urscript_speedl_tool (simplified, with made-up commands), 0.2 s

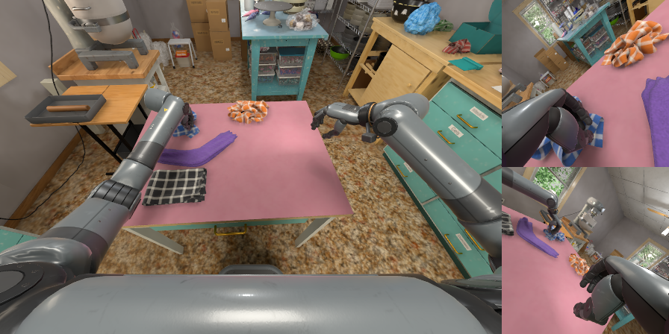R 242 396 439, -19 96 23, -62 -30 73, 30, tips 17 24 124, 26 70 125, 6 70 125, -15 70 121. L -287 526 612, 0 100 -2, -5 -2 -100, 7, tips 16 -35 123, 25 -59 125, 6 -58 124, -14 -58 121. Base. Head 0 54. Camera 700, 0 81 58, 100 0 0

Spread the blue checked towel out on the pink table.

right: speedl(in_tool([0.000, 0.000, 0.000, 0.00, 0.00, 0.00]), a=5)
right: rq_move(175)
right: set_thumb([0.000, 0.000, 0.000])
right: set_index([0.000, 0.000, 0.000])
right: set_middle([0.000, 0.000, 0.000])
right: set_ring([0.000, 0.000, 0.000])
left: speedl(in_tool([-0.019, -0.005, 0.006, 0.03, -0.04, -0.34]), a=5)
left: rq_move(212)
left: set_thumb([0.001, 0.019, 0.001])
left: set_index([0.006, -0.024, 0.000])
left: set_middle([0.000, -0.022, 0.001])
left: set_ring([-0.006, -0.027, 0.000])
set_base([0.000, 0.000, 0.00])
set_head([0.00, 0.00])
